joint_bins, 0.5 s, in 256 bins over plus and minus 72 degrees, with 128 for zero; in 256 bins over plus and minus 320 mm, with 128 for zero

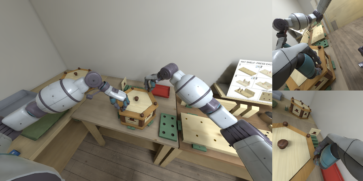R joints 67 27 -53 97 55 -70 7, 734 31 189, 4 4 -100, 67 74 5, 11, tips 21 41 153, 34 72 155, 8 73 154. L joints 42 60 -32 125 90 -71 -32, 496 194 191, 1 -5 -100, -19 98 -5, 12, tips 21 -40 153, 34 -73 155, 9 -72 154. Torso joints 545. Base. Head 12 41. Camera 142 17 681, 73 15 -66, 21 -98 0

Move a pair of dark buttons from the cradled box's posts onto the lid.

124 127 125 140 120 125 139 0 128 126 128 128 129 128 128 129 128 138 114 121 117 121 123 129 0 128 130 129 129 127 129 128 127 128 128 128 128 128 128 128
